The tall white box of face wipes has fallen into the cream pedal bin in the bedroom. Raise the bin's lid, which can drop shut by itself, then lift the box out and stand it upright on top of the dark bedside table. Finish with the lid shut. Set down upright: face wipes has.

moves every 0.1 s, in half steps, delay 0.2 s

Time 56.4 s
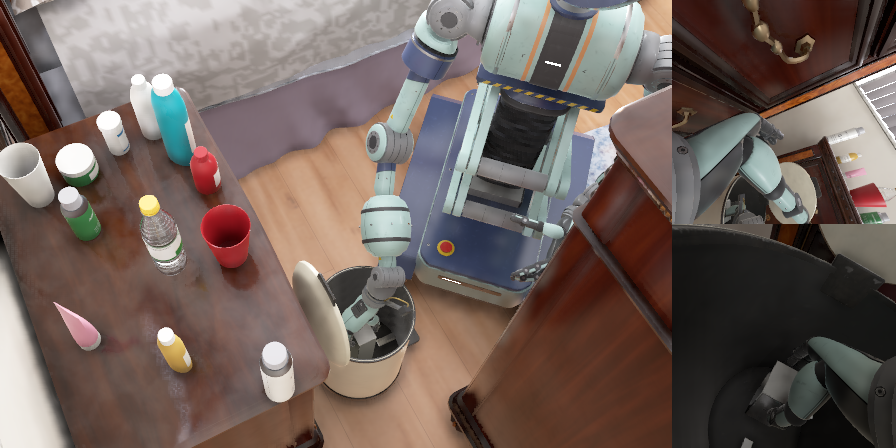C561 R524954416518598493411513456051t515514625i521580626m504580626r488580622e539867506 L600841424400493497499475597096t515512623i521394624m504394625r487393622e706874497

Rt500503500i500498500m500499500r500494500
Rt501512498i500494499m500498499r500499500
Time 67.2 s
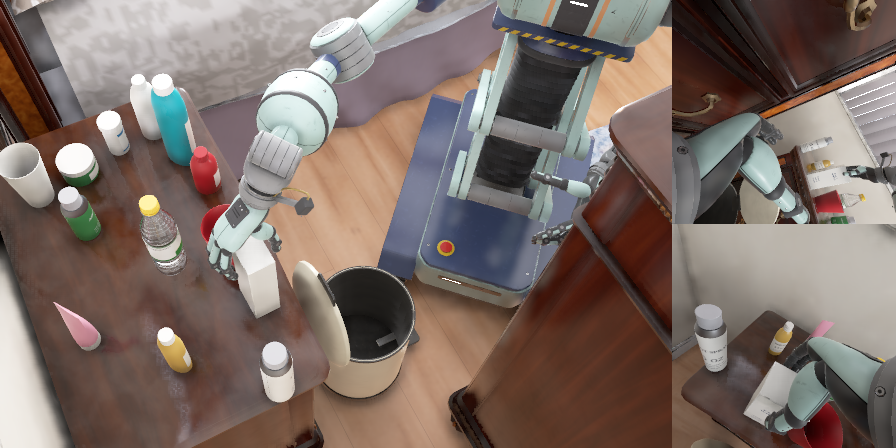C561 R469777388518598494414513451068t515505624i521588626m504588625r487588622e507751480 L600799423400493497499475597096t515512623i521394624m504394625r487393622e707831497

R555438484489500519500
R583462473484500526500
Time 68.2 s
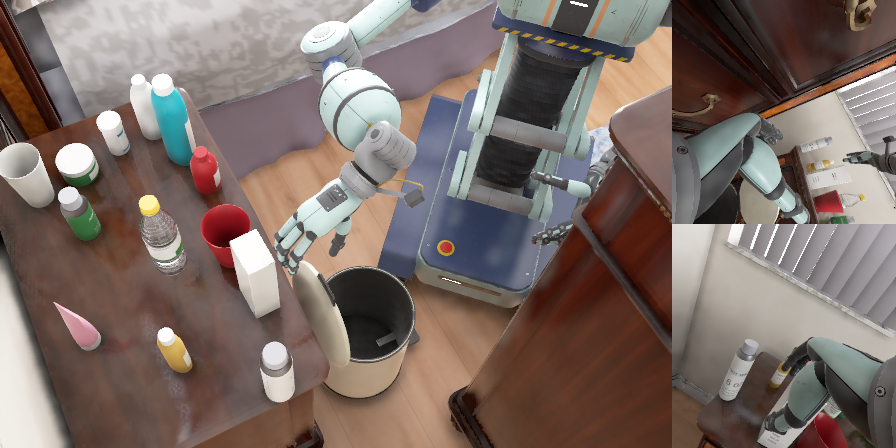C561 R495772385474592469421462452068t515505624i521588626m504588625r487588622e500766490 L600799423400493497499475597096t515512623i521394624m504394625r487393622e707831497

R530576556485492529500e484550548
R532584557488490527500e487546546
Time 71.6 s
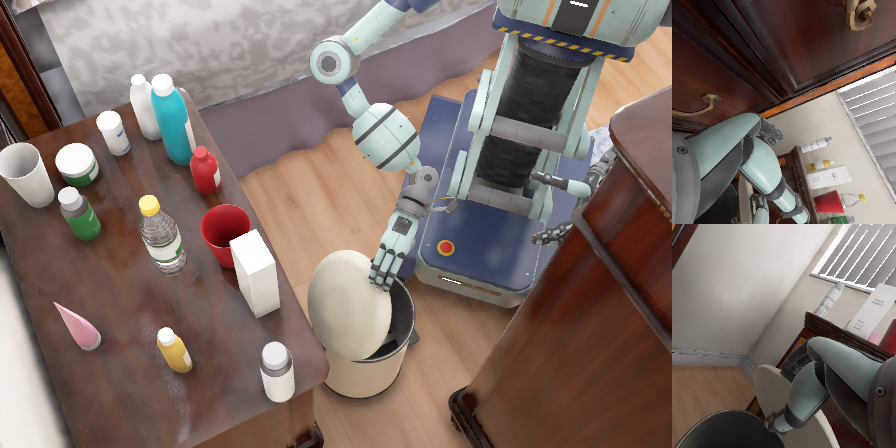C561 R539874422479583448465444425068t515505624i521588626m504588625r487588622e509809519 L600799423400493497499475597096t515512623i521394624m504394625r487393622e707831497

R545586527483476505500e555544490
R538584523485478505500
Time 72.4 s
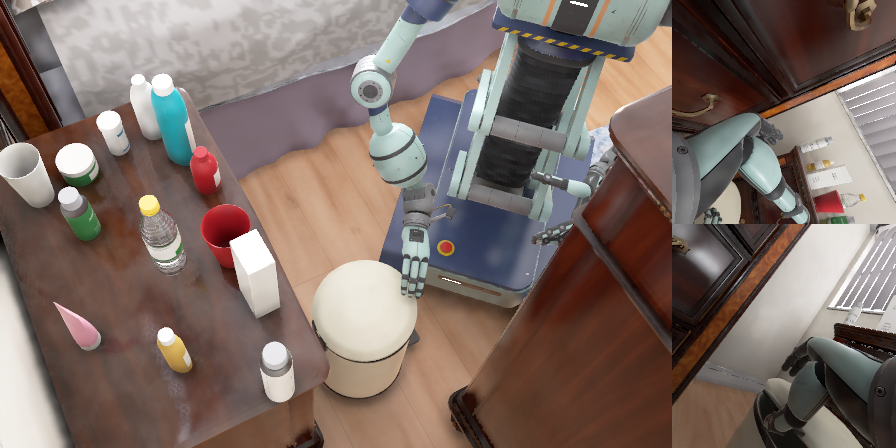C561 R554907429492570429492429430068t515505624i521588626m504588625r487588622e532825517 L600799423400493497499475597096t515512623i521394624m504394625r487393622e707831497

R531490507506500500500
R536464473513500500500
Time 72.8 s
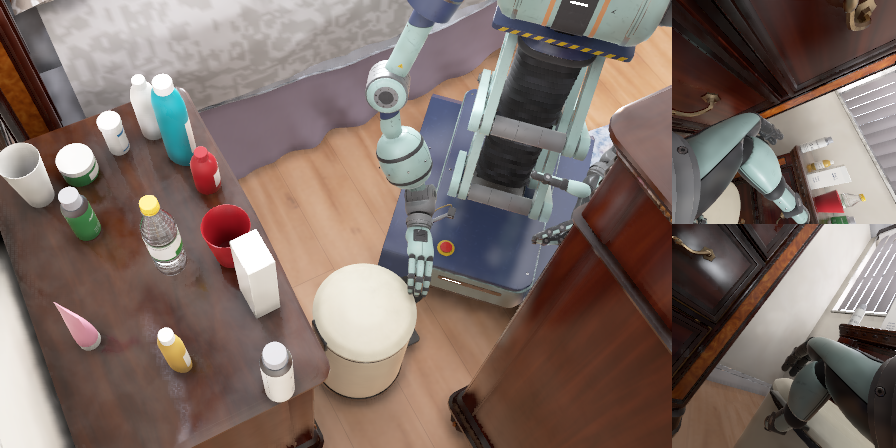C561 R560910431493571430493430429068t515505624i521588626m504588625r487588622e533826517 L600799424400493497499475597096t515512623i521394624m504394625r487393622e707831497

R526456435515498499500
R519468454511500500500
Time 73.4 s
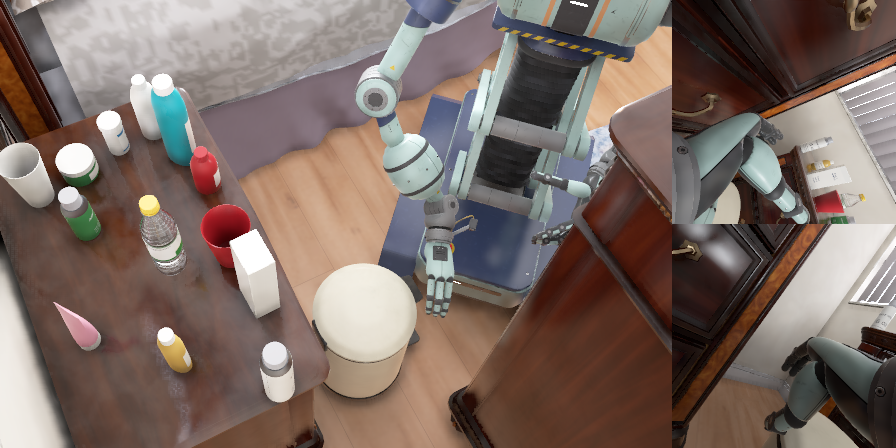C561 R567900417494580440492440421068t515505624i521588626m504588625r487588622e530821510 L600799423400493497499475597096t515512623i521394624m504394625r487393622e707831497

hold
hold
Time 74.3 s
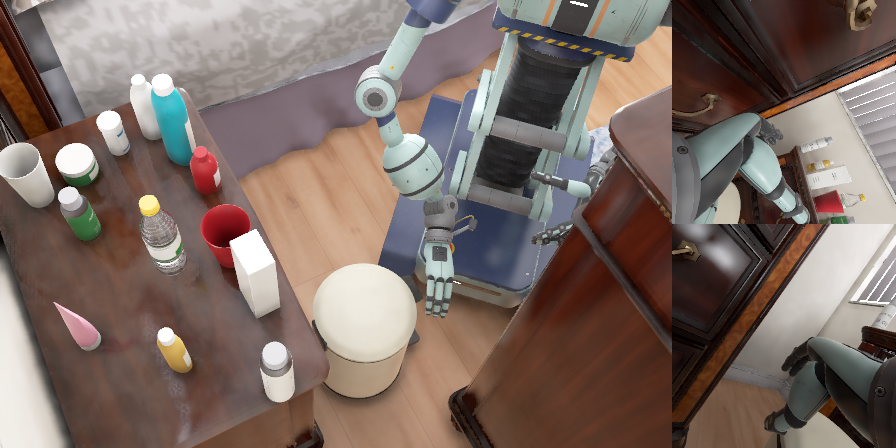C561 R566900417495580440492440421068t515505624i521588626m504588625r487588622e529821510 L600799423400493497499475597096t515512623i521394624m504394625r487393622e707831497

hold
hold
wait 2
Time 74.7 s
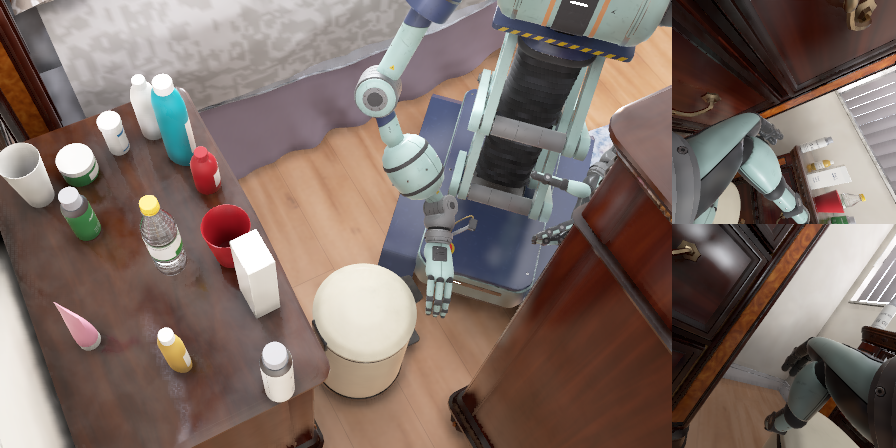C561 R566900417495580440492440421068t515505624i521588626m504588625r487588622e529821510 L600799423400493497499475597096t515512623i521394624m504394625r487393622e707831497

hold
hold
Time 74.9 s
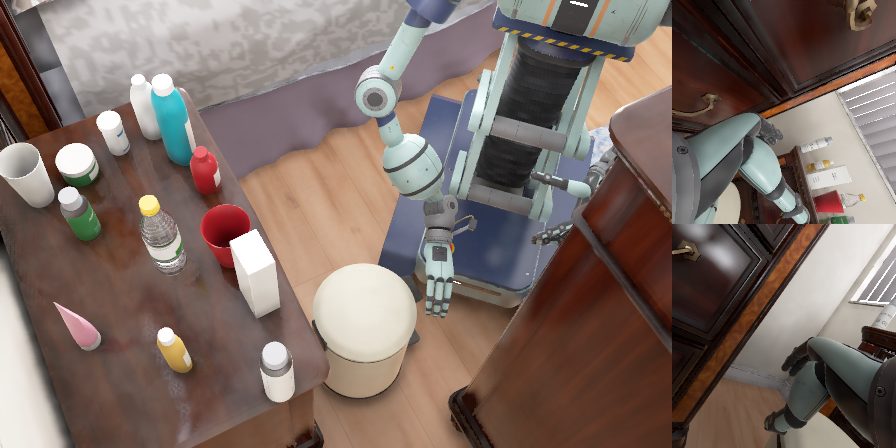C561 R566900417495580440492440421068t515505624i521588626m504588625r487588622e529821510 L600799423400493497499475597096t515512623i521394624m504394625r487393622e707831497

hold
hold
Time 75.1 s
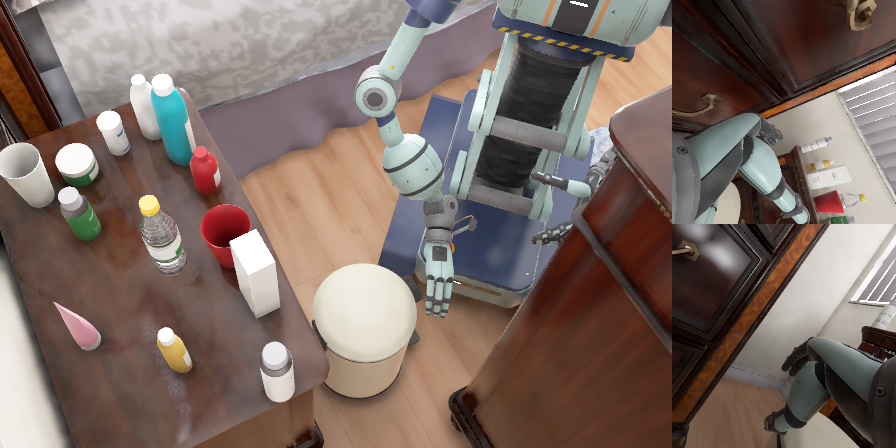C561 R566900417495580440492440421068t515505624i521588626m504588625r487588622e529821510 L600799423400493497499475597096t515512623i521394624m504394625r487393622e707831497

hold
hold
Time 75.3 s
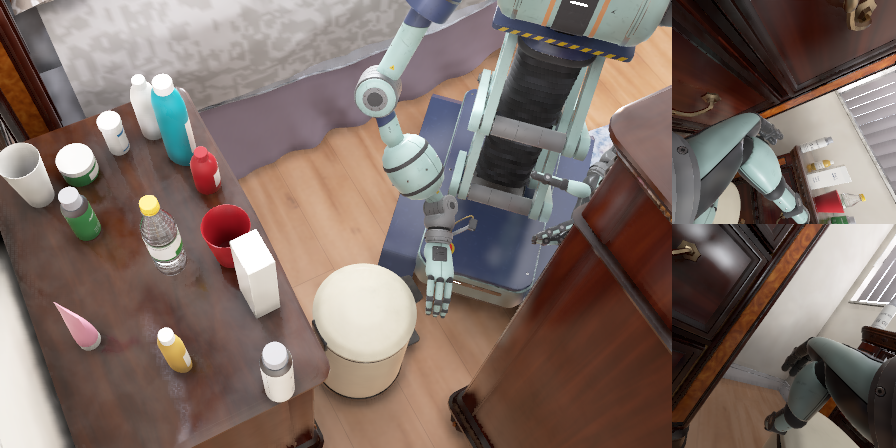C561 R566900417495580440492440421068t515505624i521588626m504588625r487588622e529821510 L600799423400493497499475597096t515512623i521394624m504394625r487393622e707831497

done
